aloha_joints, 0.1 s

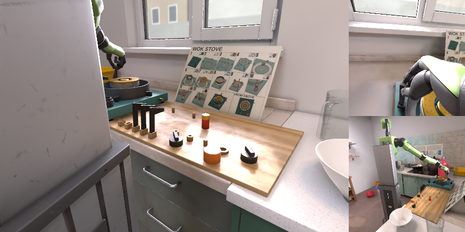R joints 15 48 35 -52 125, 345 -761 980, 34 -32 -88, -65 -76 3, 3, tips 16 37 124, 23 55 126, 6 56 125, -10 43 56. Torso joints 931. Base. Camera -327 76 1097, 37 -86 -35, -92 -39 -2
[0.269, 0.846, 0.613, -0.915, 2.181, 0.03, 0.016, 0.037, 0.124, 0.023, 0.055, 0.126, 0.006, 0.056, 0.125, -0.010, 0.043, 0.056, 0.931, 0.000, 0.000, 0.000]

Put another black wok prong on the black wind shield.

[0.264, 0.848, 0.603, -0.885, 2.181, 0.00, 0.017, 0.051, 0.119, 0.022, 0.047, 0.122, 0.006, 0.050, 0.123, -0.010, 0.043, 0.056, 0.931, 0.000, 0.000, 0.000]
